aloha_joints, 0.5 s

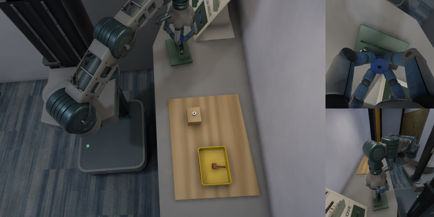R joints -39 -97 56 34 18 91 -45, -164 484 101, 0 0 -100, -95 30 0, 30, tips 0 -25 157, 25 0 157, 0 24 157, -25 0 157. Torso joints 554. Base. Camera 484 413 810, -41 -3 -91, 6 100 -6
[-0.674, -1.689, 0.972, 0.588, 0.321, 1.583, -0.792, 0.19, 0.000, -0.025, 0.157, 0.025, 0.000, 0.157, 0.000, 0.024, 0.157, -0.025, 0.000, 0.157, 0.554, 0.000, 0.000, 0.000]

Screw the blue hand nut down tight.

[-0.688, -1.635, 0.911, 0.710, 0.013, 1.522, 0.541, 0.10, 0.000, -0.013, 0.153, 0.007, 0.000, 0.149, 0.000, 0.006, 0.149, -0.009, 0.000, 0.150, 0.557, 0.000, 0.000, 0.000]
